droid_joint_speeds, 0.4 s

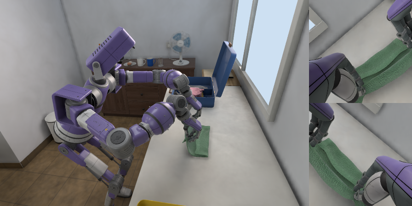R joints 109 32 -68 91 61 -85 44, 600 -92 90, -19 0 -98, 97 16 -19, 0, tips 16 38 124, 22 51 126, 2 48 124, -13 47 122. L joints 113 30 -72 90 62 -84 49, 599 70 93, -19 0 -98, -97 15 18, 0, tips 15 -43 122, 16 -59 125, 3 -57 125, -12 -53 122. Torso joints 341. Base. Camera 631 -801 690, -24 84 -49, 97 23 -7

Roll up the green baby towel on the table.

[0.11, -0.13, 0.04, -0.28, 0.09, -0.10, -0.08, 1.00, 0.000, 0.000, 0.000, 0.000, 0.000, 0.000, 0.000, 0.000, 0.000, 0.000, 0.000, 0.000, 0.09, -0.13, 0.05, -0.35, 0.14, -0.02, -0.29, 1.00, 0.000, 0.000, 0.000, 0.000, 0.000, 0.000, 0.000, 0.000, 0.000, 0.000, 0.000, 0.000, 0.000, 0.000, 0.000, 0.000]
